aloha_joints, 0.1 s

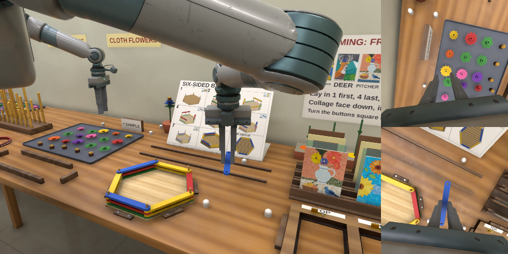R joints 67 39 -89 102 67 -81 25, 575 -200 92, 2 -2 -100, 65 -76 3, 17. L joints 81 79 -108 106 80 -65 -16, 460 532 121, -1 0 -100, -72 -69 0, 36. Torso joints 805. Base. Camera 50 -682 440, 59 74 -32, 78 -62 -1
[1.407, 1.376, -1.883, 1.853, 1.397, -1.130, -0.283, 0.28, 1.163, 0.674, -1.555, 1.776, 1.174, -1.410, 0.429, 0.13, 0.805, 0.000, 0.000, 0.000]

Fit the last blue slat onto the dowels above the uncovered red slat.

[1.408, 1.376, -1.882, 1.854, 1.396, -1.131, -0.282, 0.28, 1.132, 0.662, -1.594, 1.966, 1.134, -1.442, 0.439, 0.00, 0.804, 0.000, 0.000, 0.000]
